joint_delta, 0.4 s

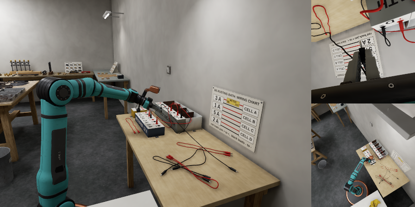R joints -27 3 105 -70 54 95, 780 169 197, 76 -48 -45, 53 85 0, 10. Camera 77 -890 619, 51 81 -28, 85 -53 1

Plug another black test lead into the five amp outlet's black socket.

R486519557442485595490
